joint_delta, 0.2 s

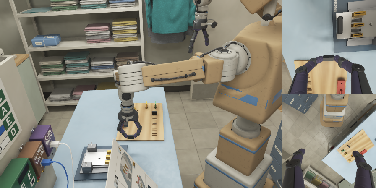R joints 133 -2 -100 84 -84 43 85, 343 -50 393, 0 0 -100, 0 100 0, 126, tips 0 -74 146, 0 74 147. L joints 91 61 -114 95 -66 -2 -10, 352 442 86, 0 -1 -100, 69 72 0, 26, tips 0 21 146, 0 -22 146. Torso joints 571. Base. Camera -312 919 780, 66 -56 -50, -67 -74 -5

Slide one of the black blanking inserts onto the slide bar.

L502524493399504538392486t500488495i500518493 B500500500
